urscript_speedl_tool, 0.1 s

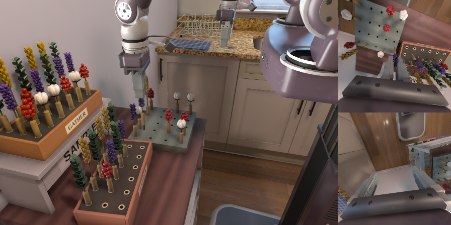R 232 263 971, 0 100 0, -32 0 -95, 94. L -86 308 593, 1 100 0, -14 0 -99, 12. Base. Camera 511, 0 54 84, 100 1 0

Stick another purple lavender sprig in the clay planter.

speedl(in_tool([0.000, 0.000, 0.000, 0.00, 0.00, 0.00]), a=5) # right
rq_move(0) # right
speedl(in_tool([-0.072, 0.143, 0.005, 0.00, 0.00, 0.00]), a=5) # left
rq_move(229) # left
set_base([0.000, 0.000, 0.00])
